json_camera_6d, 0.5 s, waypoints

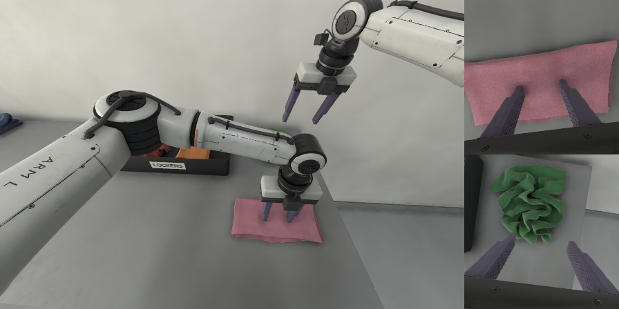R 228 -120 514, -4 54 84, 100 7 0, 91. L 136 187 467, 0 73 69, 100 4 -4, 62. Base. Head 6 43. Camera 475, 0 -73 -68
{"right": {"position": [0.228, -0.120, 0.514], "rotation": [0.058, -0.842, 0.537, 0.998, 0.068, 0.000], "gripper": 0.091}, "left": {"position": [0.136, 0.187, 0.467], "rotation": [0.055, -0.685, 0.727, 0.998, 0.036, -0.042], "gripper": 0.062}, "base": [0.000, 0.000, 0.000], "head": [0.099, 0.750]}

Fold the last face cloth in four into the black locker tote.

{"right": {"position": [0.227, -0.120, 0.514], "rotation": [0.051, -0.845, 0.533, 0.998, 0.062, 0.004], "gripper": 0.091}, "left": {"position": [0.136, 0.188, 0.468], "rotation": [0.070, -0.683, 0.727, 0.998, 0.047, -0.052], "gripper": 0.056}, "base": [-0.001, 0.000, 0.000], "head": [0.101, 0.749]}
